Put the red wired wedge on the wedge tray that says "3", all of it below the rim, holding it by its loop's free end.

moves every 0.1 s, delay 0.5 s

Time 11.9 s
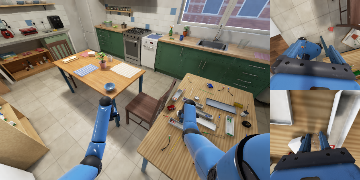C543 R604715382500600500464500407032e573638311 L456680358501600502592499539094e448648282

hold
hold
R500500500501500499497
R500495500504500498504
R501484499508501497500
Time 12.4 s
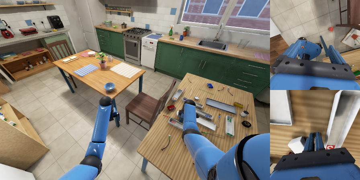C543 R604715382500600500464500407009e573638311 L456680359501600502592499539094e448648283

R501474496511501496500
R501468494513501494504
R502466491514502494500
R506470482513506495500
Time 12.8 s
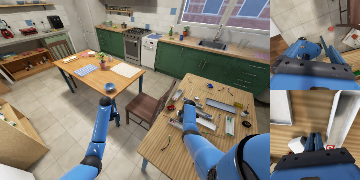C543 R604715381502600503464503407009e572641307 L456681358501600501592499539094e448647282

R510477472510509497500
R512488467502511501500
R512498466494511505500
R511504471489508508500
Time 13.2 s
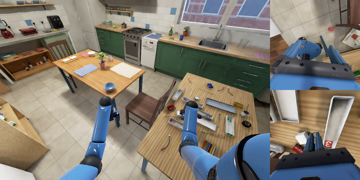C543 R605701379510597522463524410009e566650294 L456680358501600502592499539094e448647282

R509504478486506508500
R506503484486504508500
R504502488488503507500
R503501492492502504500
